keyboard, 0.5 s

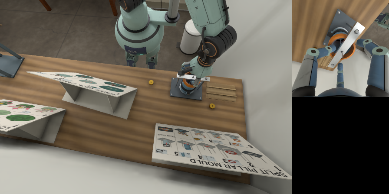R 197 578 301, 1 100 6, 17 -6 98, 72, tips 0 -23 147, 47 28 146, -48 27 147. Base. Camera 731, -5 94 34, 100 6 0

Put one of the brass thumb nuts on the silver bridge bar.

> r22 x1
